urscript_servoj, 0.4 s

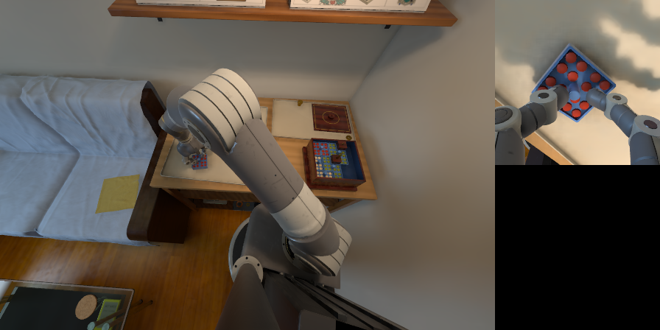R joints -67 41 -5 95 -13 50 80, 340 513 56, 5 -2 -100, 86 -51 5, 19, tips 0 -22 176, 30 123 158, 0 20 178, -30 125 157. Torso joints 699. Base. Camera 1 172 787, 44 11 -89, 24 -97 0
servoj([-1.1609, 0.7184, -0.0866, 1.6654, -0.2245, 0.8808, 1.3958])
rq_move(223)
set_thumb([0.000, -0.022, 0.176])
set_index([0.030, 0.123, 0.158])
set_middle([0.000, 0.020, 0.178])
set_ring([-0.030, 0.125, 0.157])
set_torso([0.699])
set_base([0.000, 0.000, 0.0000])

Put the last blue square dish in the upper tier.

servoj([-1.1619, 0.7268, -0.0869, 1.6601, -0.2237, 0.8827, 1.3984])
rq_move(233)
set_index([0.030, 0.125, 0.157])
set_middle([0.000, 0.014, 0.178])
set_base([0.000, 0.000, -0.0002])
